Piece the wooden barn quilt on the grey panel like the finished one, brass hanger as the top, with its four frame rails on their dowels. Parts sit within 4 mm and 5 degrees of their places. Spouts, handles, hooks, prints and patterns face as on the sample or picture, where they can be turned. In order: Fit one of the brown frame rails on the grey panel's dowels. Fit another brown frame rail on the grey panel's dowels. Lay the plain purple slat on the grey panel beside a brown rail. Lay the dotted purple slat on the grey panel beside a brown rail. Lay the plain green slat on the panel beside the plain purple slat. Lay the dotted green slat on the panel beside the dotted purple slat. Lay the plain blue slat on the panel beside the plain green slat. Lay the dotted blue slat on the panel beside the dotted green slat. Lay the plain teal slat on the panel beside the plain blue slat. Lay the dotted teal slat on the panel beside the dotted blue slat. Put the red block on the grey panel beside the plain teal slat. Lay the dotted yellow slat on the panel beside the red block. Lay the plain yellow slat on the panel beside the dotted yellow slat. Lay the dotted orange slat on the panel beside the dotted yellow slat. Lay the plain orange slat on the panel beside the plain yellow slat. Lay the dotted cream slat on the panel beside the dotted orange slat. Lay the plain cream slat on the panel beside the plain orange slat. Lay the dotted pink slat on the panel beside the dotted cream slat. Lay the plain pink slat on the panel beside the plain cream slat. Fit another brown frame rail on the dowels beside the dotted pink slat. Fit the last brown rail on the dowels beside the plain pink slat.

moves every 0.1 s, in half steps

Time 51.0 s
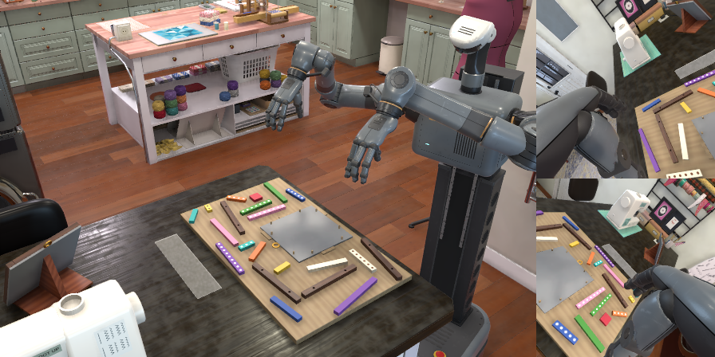C532 R511675626501600499433500426096t517487622i529606624m506607625r482607621e556687707 L556663528501600500567499574096t517513622i529394623m506393625r482393621e654648519

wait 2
Lr501511501
Lr504542495
Lr505563468
Lr504551450
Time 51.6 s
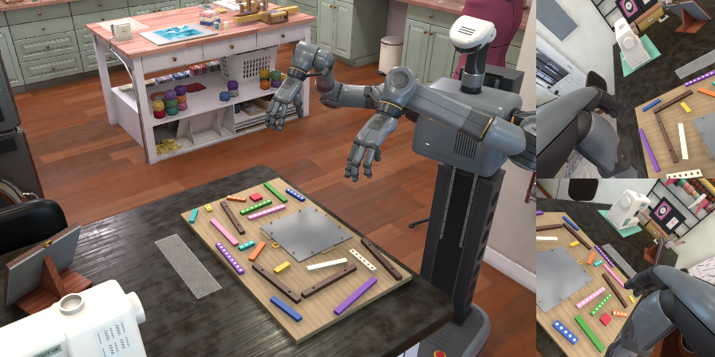C532 R511675626501600499433500426096t517487622i529606624m506607625r482607621e556687707 L556663528501600500567499574096t517513622i529394623m506393625r486438613e654648519

Lr501523457
hold
Lr500501493
Lr500499495
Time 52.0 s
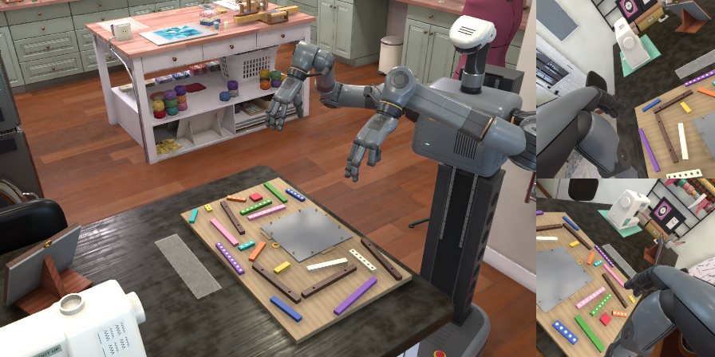C532 R511675626501600499433500426096t517487622i529606624m506607625r482607621e556687707 L556663528501600500567499574096t517513622i529394623m506393625r487461571e654648519

hold
Rr501490501
Rr504458495
Rr505437468
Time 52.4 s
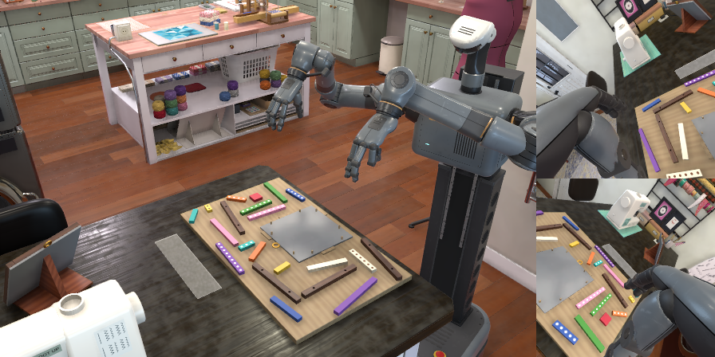C532 R511675626501600499433500426096t517487622i529606624m506607625r484590622e556687707 L556663528501600500567499574096t517513622i529394623m506393625r487460567e654648519

Rr503449449
Rr501478455
Rr500497477
Rr500500492
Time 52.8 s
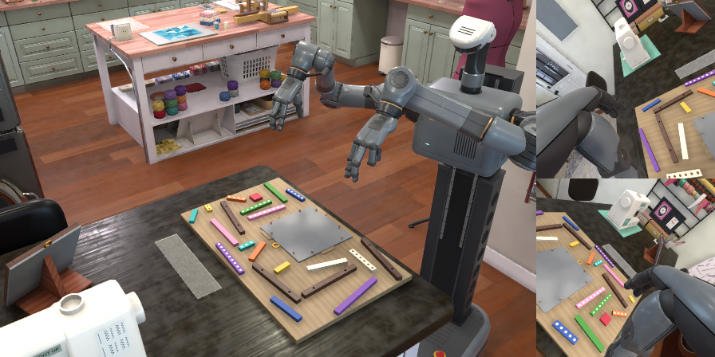C532 R511675626501600499433500426096t517487622i529606624m506607625r487540570e556687707 L556663528501600500567499574096t517513622i529394623m506393625r487460567e654648519

Rr500500497
R500496500 L500496500
R500486500e500486500 L500486500e500486500
R500474500e500472500 L500474500e500472500
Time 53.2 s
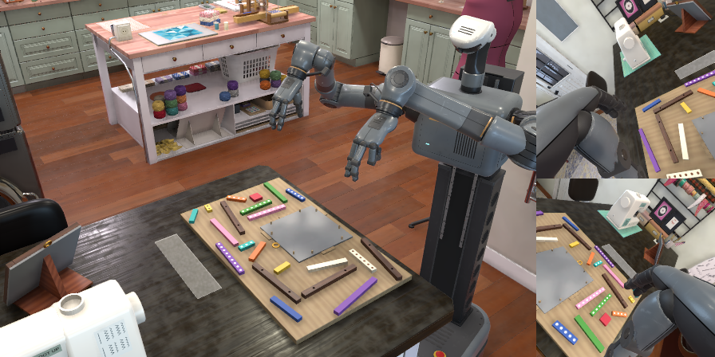C532 R511674626501600499433500426096t517487622i529606624m506607625r487540567e556685707 L556662528501600500567499574096t517513622i529394623m506393625r487460567e654646519

R502462501e500462500 L502462501e500462500
R502452501e498456499 L502452501e499458502
R502448501e496452498 L502448501e499456502
R500456500e498458499 L500456500e500460500
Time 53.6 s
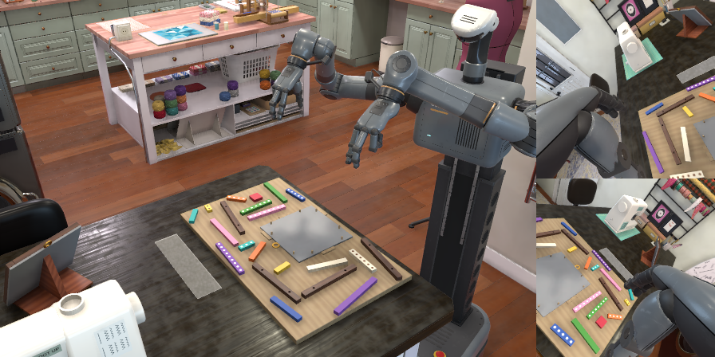C532 R511664626501600499433500426096t517487622i529606624m506607625r487540567e556676706 L556652528501600500567499574096t517513622i529394623m506393625r487460567e654637519

R500462500e500462500 L500462500e500462500
R500462500e500462500 L500462500e500462500
R500462500e500462500 L500462500e500462500
R500460500e500462500 L501460498e500460500
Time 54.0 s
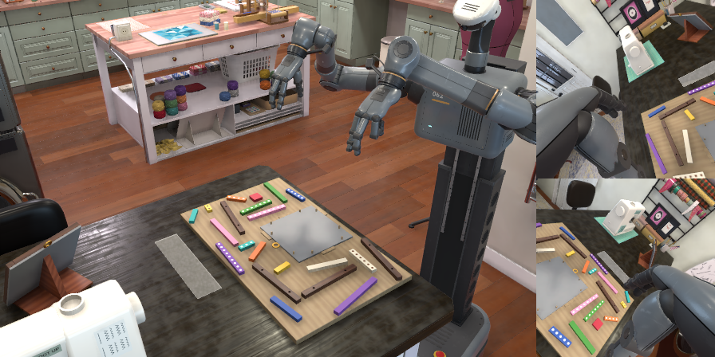C532 R511655626501600499433500426096t517487622i529606624m506607625r487540567e556668706 L556644528501600500567499574096t517513622i529394623m506393625r487460567e654629520

R501464498e500462500 L500462500e501462498
R501460498e500460500 L500460500e500460500
R500460500e500460500 L500462500e500460500
R500460500e500460500 L501460498e500460500
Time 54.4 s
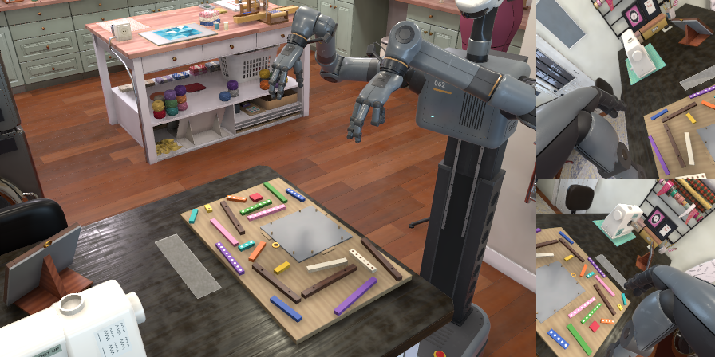C532 R511648626501600499433500426096t517487622i529606624m506607625r487540567e556659706 L556636528501600500567499574096t517513622i529394623m506393625r487460567e654620520

R502460501e500462500 L502460501e500460500
R502462501e502462501 L502462501e500462500
R500466500e502464501 L500466500e501464498
R500474500e505470503 L500474500e502466496
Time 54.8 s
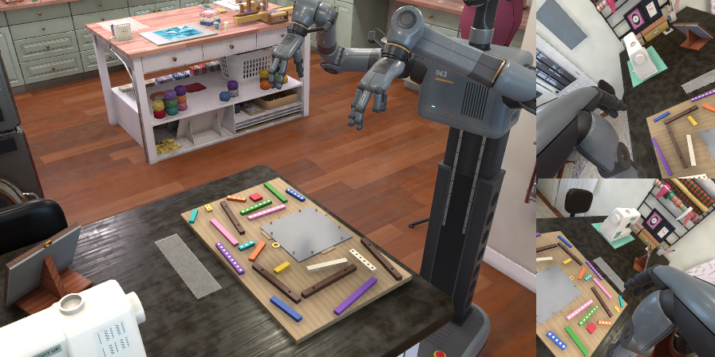C532 R511639626501600499433500426096t517487622i529606624m506607625r487540567e556651706 L556627528501600500567499574096t517513622i529394623m506393625r487460567e654612519

R500486500 L500486500
hold
hold
hold
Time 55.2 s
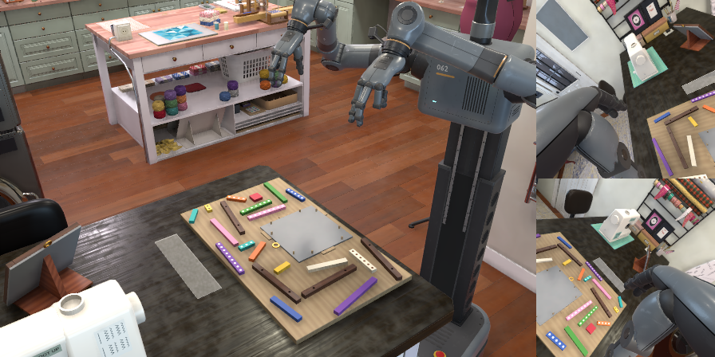C532 R511637626501600499433500426096t517487622i529606623m506607625r487540567e556649707 L556625528501600500567499574096t517513622i529394623m506393625r487460567e654610519

hold
hold
B504500496
B514500485
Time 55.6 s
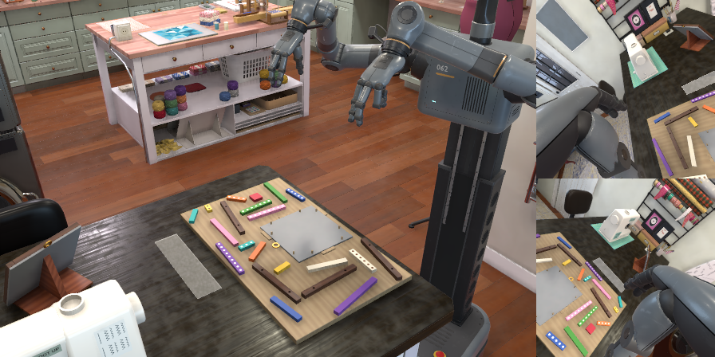C532 R511637627501600499433500426096t517487622i529606624m506607625r487540567e556648706 L556625528501600500567499574096t517513622i529394623m506393625r487460567e653610519

B528499470
R491504495 L489504494 B540498456
L481508493 B550498448
B555497444
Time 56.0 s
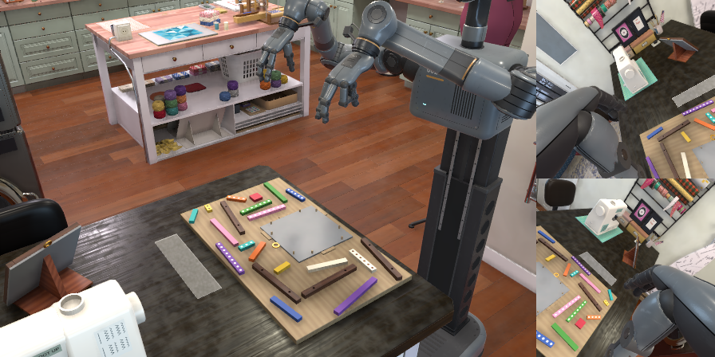C532 R501636633500600499425500434096t517487622i529606624m506607625r487540567e554649707 L533625530500600500576500565096t517513622i529394623m506393625r487460567e628610509

B557497442
R503498504 B554497444
B547498452
B538498462
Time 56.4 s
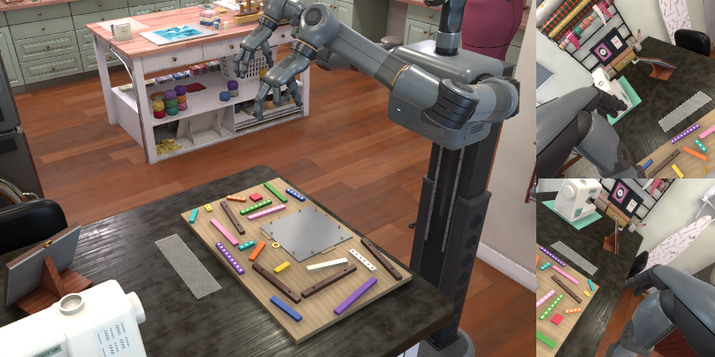C532 R484637644501600499415500448096t517487622i529606623m506607625r487540567e551649708 L498626537501600500585499552096t517513622i529394623m506393625r487460567e591610501

B526499474
R506496501 B512499489
R508496497 L512496499
L516494499
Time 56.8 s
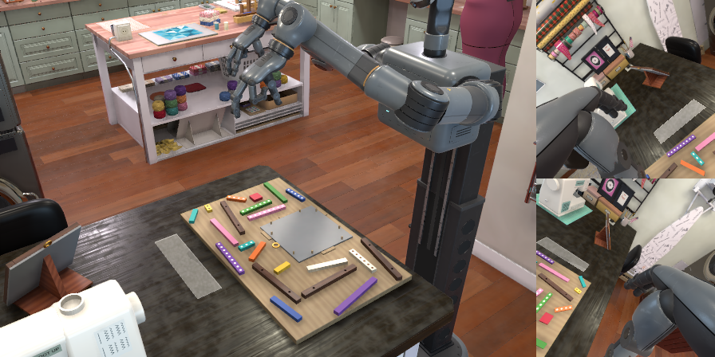C532 R479638648501600499412501452096t517487622i529606623m506607625r487540567e549648709 L488626541501600500588499548096t517513622i529394623m506393625r487460567e579610500

hold
R502498501
hold
hold
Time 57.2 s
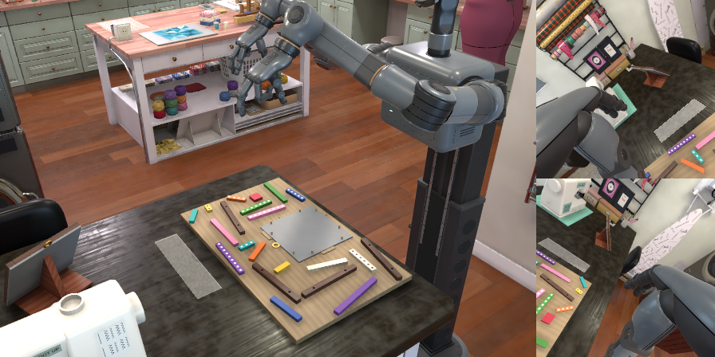C532 R481637648500600499412500452096t517487622i529606623m506607625r487540567e549648709 L491625540501600500588499548096t517513622i529394623m506393625r487460567e580610499

hold
hold
hold
R495504497498500499500t500502501i500499501m500498500 L514514498t500498501i500501501m500502500 B500500500
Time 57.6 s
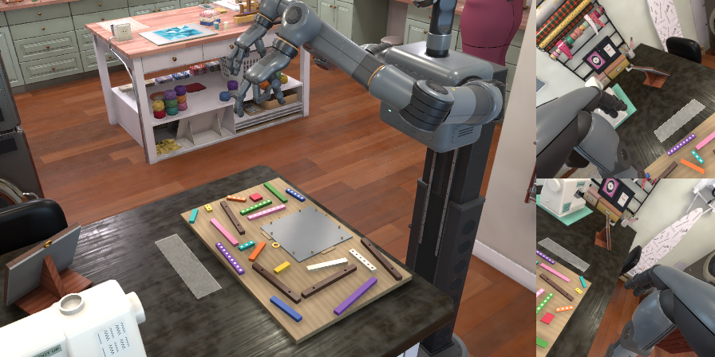C532 R481637648500600499412500452096t517487622i529606623m506607625r487540567e549648709 L490625540501600500588499548096t517513622i529394623m506393625r487460567e580610499

R480512492496500498500t500507502i499493501m500493500 L524534497t500493502i499507501m500507500
R464518486497500496500t500511502i499489501m500488500 L537556494500502500500t500489502i499511501m500512500
R456522480496500495500t500511501i499486501m500488500 L551570493t500489501i499514501m500512500
R454524476495500497500t500512500i499488500m500488500 L560576493500502500500t500488500i499512500m500512500
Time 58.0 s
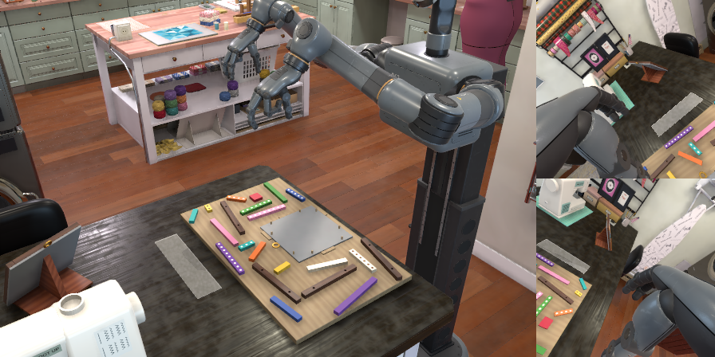C532 R474641645503600497412501452080t517498624i528594625m506596625r487540567e547646708 L498636540500600500588500547080t517502624i528406625m506404625r487460567e585616492

R455524479495500497500t500510500i499489500m500488500 L564576495t500490500i499511500m500512500
R454526481495500497500t500510500i499490500m500488500 L563578496500502500500t500490500i499511500m500512500e548530464
R454526481495500497500t500511500i499489500m500488500 L560578497500502500500t500489500i499511500m500512500
R454526481495500497500t500510500i499489500m500488500 L558578496t500490500i499511500m500512500
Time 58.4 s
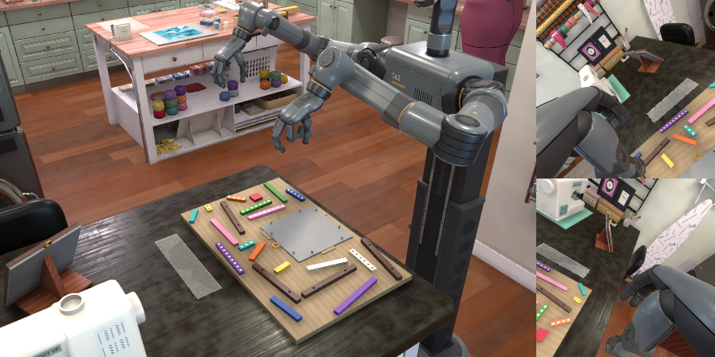C532 R465645641506600493412502452057t517509624i527582625m506583625r487540567e543642706 L510651539499600500589501546056t517491624i527419625m506418625r487460567e596624484

R452526480495500497500t500509500i499488500m500488500 L557578494500502500500t500491500i499512500m500512500
R453526478495500497500t500509500i499494500m500495500 L558578492t500491500i499506500m500505500
R455524479495502497500t500510500i499495500m500495500 L557574494500502500500t500490500i500505500m500505500
R464520483495502497500t500501499i500497499 L549562496t500498499i500503499
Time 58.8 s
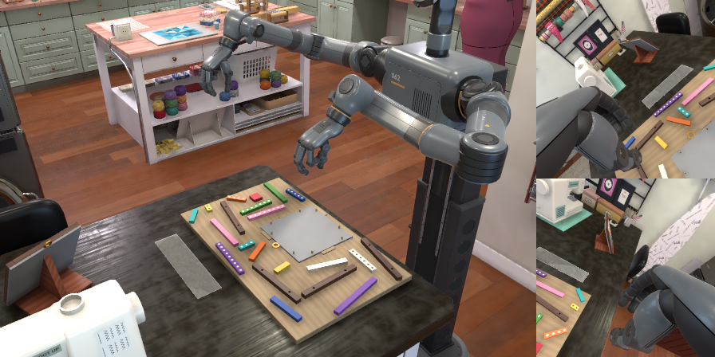C532 R454651636510599489412503452031t517522624i526569625m506570625r487540567e538638703 L524670537499600500590501544031t517478624i526431625m506430625r487460567e607631479

R471516487t500505499i500494499m500494499r500500498 L539548498t500495499i500506499m500506499r500500498
R474516489496500498500t500500499i500499500m500499500r500500499 L532544499501502498500t499500500i500501500m500501500r500501500e531536493
R475514492t500505500i500499500m500499500 L529542501500504500500t500496500i500501500m500501500r500501500e525600508
R476512490496500500500t500502500i500502500m500501500r500500501 L527538500t500498500i500498500m500499500r500500501e528662528
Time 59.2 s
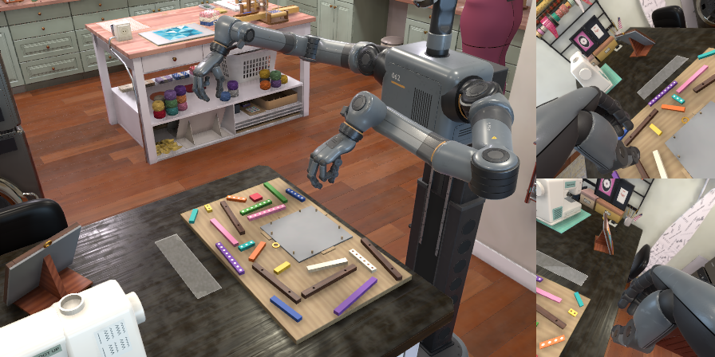C532 R448655634511598487412504452025t517525623i525566624m506567624r487540566e534639699 L532679537499600500590501543025t517475624i525434624m506433624r487460566e614643478

R479512489i500499500m500499500 L527536496e531676552
R480512490498500499500i500501500m500501500 L528534494e538656567
R481510493 L527534496e541630573
R473514491496500498500 L535548498498502499500e561632599
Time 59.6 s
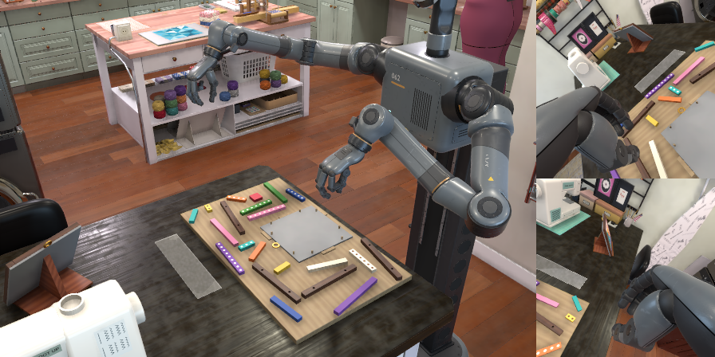C532 R443657631512598485412504452024t517527623i525567624m506567624r487540566e530641696 L538687536498600501590501543024t517473623i525433624m506433624r487460567e622677490

R463520485496500495500 L548564498e591636633
R456526480496500495500m500499500 L556576495e616614655
R455526479495500497500 L559578495499500502500e628574654
R455526479495502497500 L561580495497502501500e629536639
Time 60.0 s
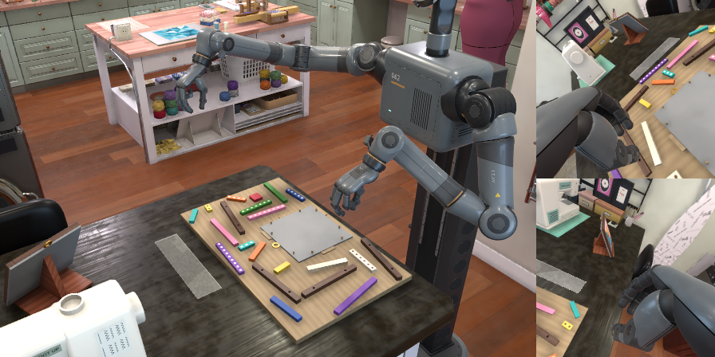C532 R434662627516597482413505451024t517527623i525567624m506567624r487540566e524644688 L549702535498600501591502542024t517473623i525433624m506433624r487460567e646700521

R454526481495502497500 L563578496497502501500e624504613
R454526481496500498500 L561578495e618478577
R455528479496500498500 L561578495500502500500e609460541
R453526478495500497500 L561580495
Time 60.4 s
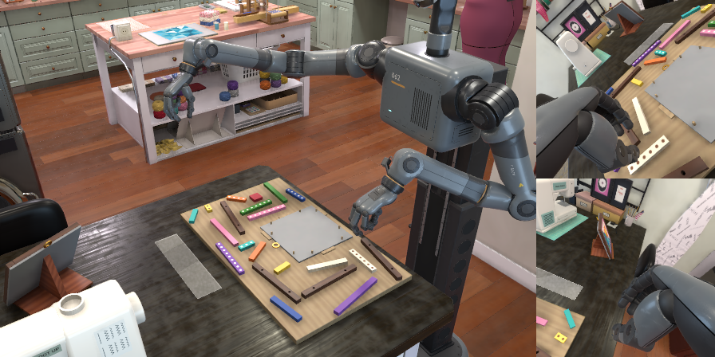C532 R424668623518596478413505451023t517527623i525567624m506567624r487540566e517646677 L563719534498600499591502541024t517473623i525433624m506433624r487460567e672697538

R452526480496502495500 L559580495500502500500
R459522483496502495500 L552568495
R471516487 L538548497499502502500
R483510494497500501500 L522528500
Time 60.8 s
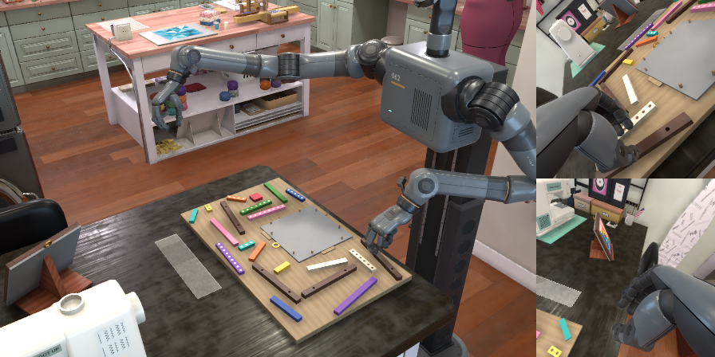C532 R415672619521594475413507452023t517527623i525567624m506567624r487540566e511644664 L573733533497600499592503539024t517473623i525433624m506433624r487460567e687687541

R494504499
hold
hold
R501502498 L500500500
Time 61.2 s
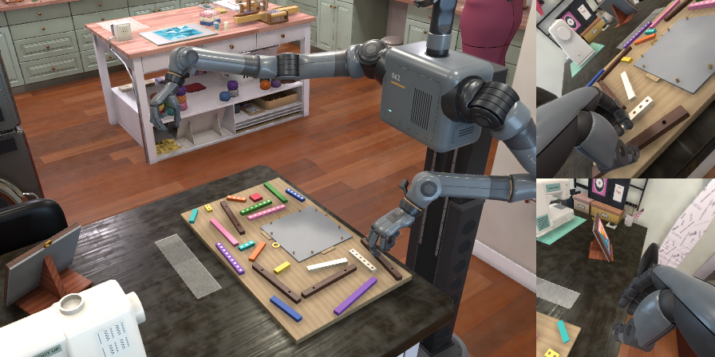C532 R414672619521594474413506452023t517527623i525567624m506567624r487540566e511644663 L575734533497600499592503539024t517473623i525433624m506433624r487460567e688686541

R512514490504502502500 L499504497502498501500
R527532482506502505500 L496510495
R546552472508502506500 L497516496
R560570461507502508500 L500520500
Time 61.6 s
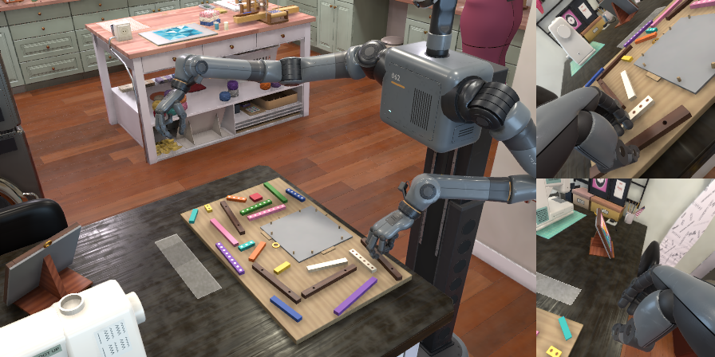C532 R420679615518596478412505453023t517527623i525567624m506567624r487540566e515650670 L574736532497600500592503540024t517473623i525433624m506433624r487460567e687686541

R566578455507502508500e537544551 L502520501
R569580454507502508500 L500520500t500498500i500502500m500502500
R567578453509502509500 L500514500t500496500i499507500m500508500
R568580452508502506500 L500506500t500496500i499509500m500504500
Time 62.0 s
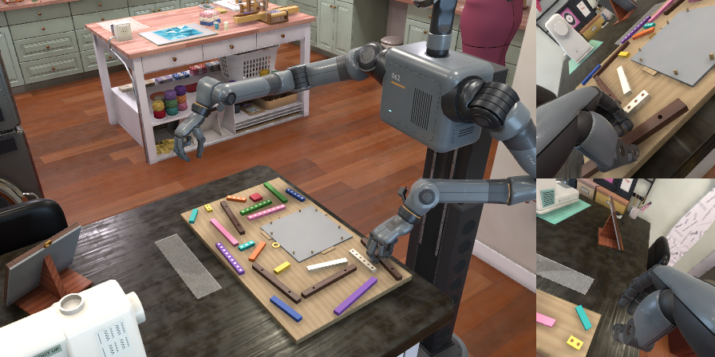C532 R434697606511598484411502455023t517527623i525567624m506567624r487540566e523660679 L574740533497600500592503540020t517472623i525435624m506436624r487460567e687687542

R567580453508502506500 Lt500496500i500504500m500505500
R566580455509504509500 L500502500t500501500i500499500m500501500
R566578455509504509500 Lt500496499i500501499m500502499r500500499
R566578455508502506500 L500498500t501492498i500503499m500503499r500500497
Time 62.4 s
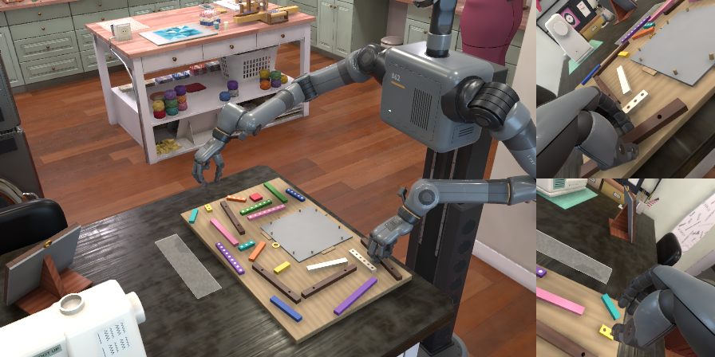C532 R446712597505599489409500458023t517527623i525567624m506567624r487540566e529669679 L574740533496600500592503540015t517471624i525438625m506439625r487460567e687687542

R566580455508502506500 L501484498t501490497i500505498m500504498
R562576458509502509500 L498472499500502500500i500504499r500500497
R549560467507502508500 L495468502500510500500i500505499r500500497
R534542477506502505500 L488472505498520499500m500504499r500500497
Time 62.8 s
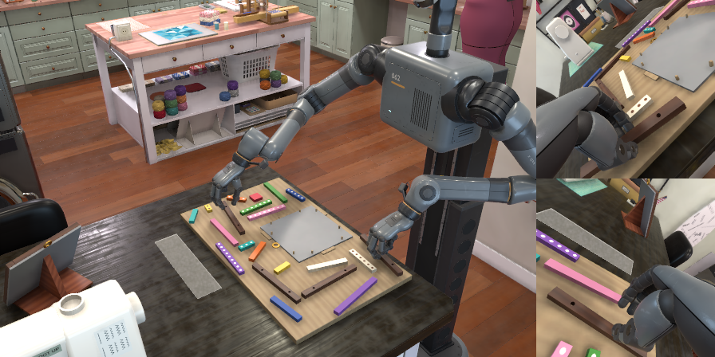C532 R460730587498600496409497459023t517527623i525567624m506567624r487540566e534679675 L574736533496600500593503537013t517468623i525439624m506439624r487460562e687686540

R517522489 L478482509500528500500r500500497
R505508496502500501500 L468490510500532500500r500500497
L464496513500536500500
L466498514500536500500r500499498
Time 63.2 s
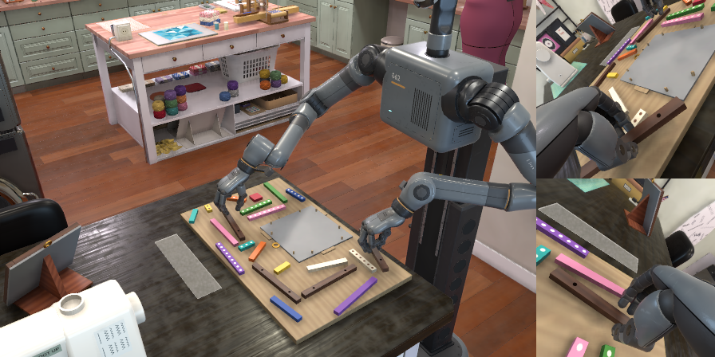C532 R463733586497600498408497460023t517527623i525567624m506567624r487540566e535681674 L568733535497600500598503518013t517469623i525439625m506439624r487460559e682687528

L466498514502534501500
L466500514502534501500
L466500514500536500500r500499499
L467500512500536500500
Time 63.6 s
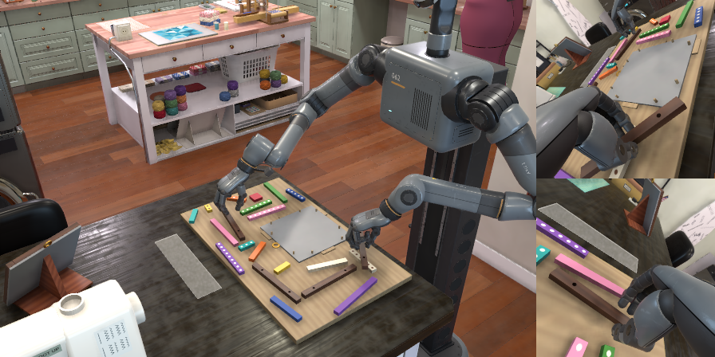C532 R462733586497600498408497460023t517527623i525567624m506567624r487540566e535681674 L560733538497600501599503488013t517469623i525439625m506439624r487459557e672687514

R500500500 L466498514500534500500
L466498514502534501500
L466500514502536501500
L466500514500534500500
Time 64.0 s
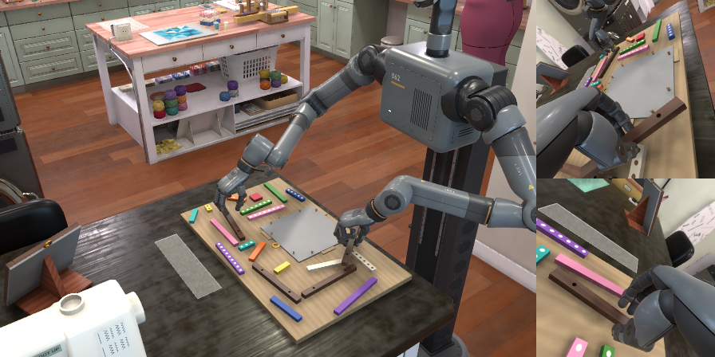C532 R462733586497600498408497460023t517527623i525567624m506567624r487540566e535681674 L553733542497600502592504462013t517469623i525439625m506439624r487458557e661685503

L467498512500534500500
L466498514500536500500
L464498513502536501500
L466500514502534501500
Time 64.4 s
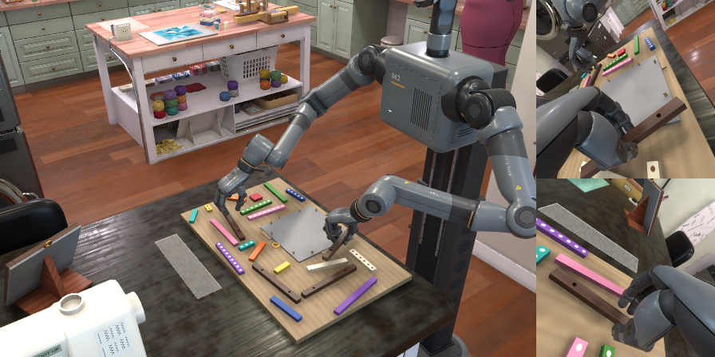C532 R462733586497600498408497460023t517527623i525567624m506567624r487540566e535681674 L545733545498600503579504439013t517469623i525439625m506439624r487458557e647683496

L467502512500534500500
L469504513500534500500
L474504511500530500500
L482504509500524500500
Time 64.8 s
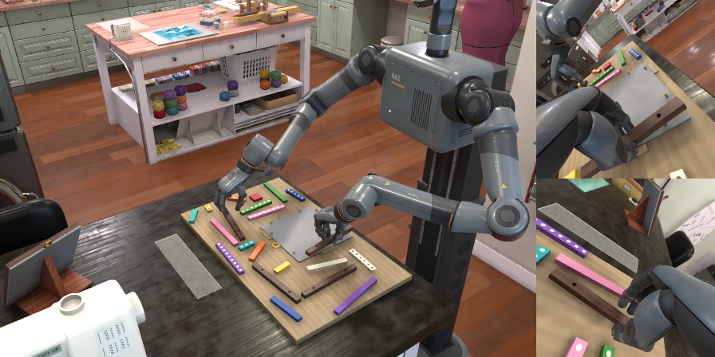C532 R462733586497600498408497460023t517527623i525567624m506567624r487540566e535681674 L539734547498600503561504421013t517469623i525439625m506439624r487458557e635681492

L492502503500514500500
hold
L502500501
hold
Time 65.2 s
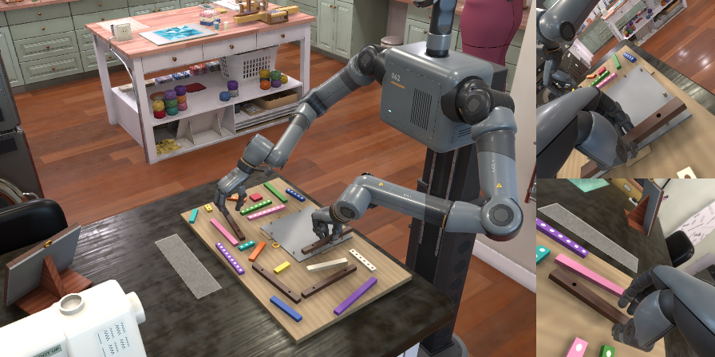C532 R462733586497600498408497460023t517527623i525567624m506567624r487540566e535681674 L537735548499600504556504417013t517469623i525439625m506439624r487458557e632680492

L500500500502500501500
R496500500 L502504501504504502500
R489500499 L502506501504506502500
R488498498 L502506501504504502500
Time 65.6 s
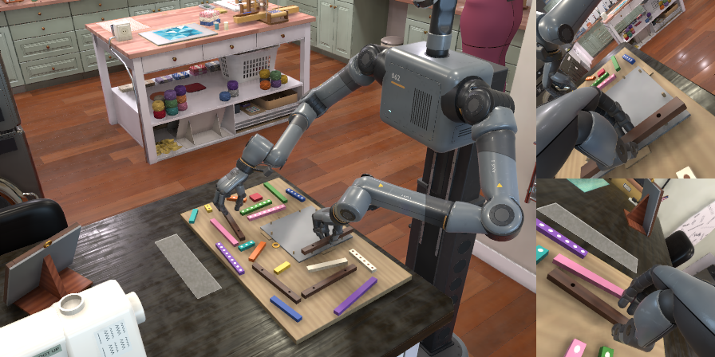C532 R461733586497600498408497460023t517527623i525567624m506567624r487540566e535681673 L538735548498600506554506416013t517469623i525439625m506439624r487458557e632680492

R488498501499500502500 L502506501
L500506500
L499504502
R500500500 L499502502
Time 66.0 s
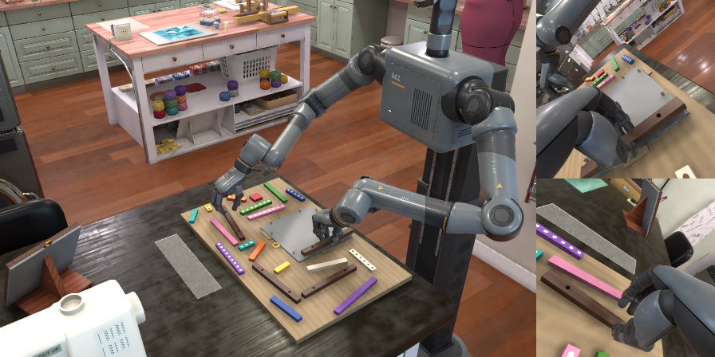C532 R460733586497600497408496460023t517527623i525567624m506567624r487540566e535681673 L538736548497600506554507416013t517469623i525439625m506439624r487458557e632681492

L500502500
L500506500
L500510500
L500508500
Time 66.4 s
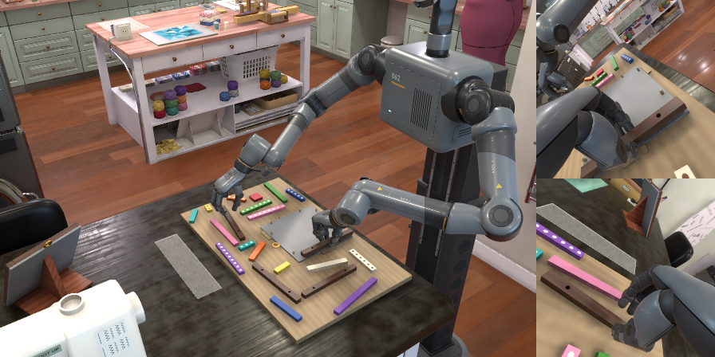C532 R460733586497600498408496460023t517527623i525567624m506567624r487540566e534681673 L537738548497600506554507416013t517469623i525439625m506439624r487458557e632681493

hold
hold
R507492486 Lt500494499i500504499r500499500
R513486471 Lt500498500i500501500m500501500r500499500
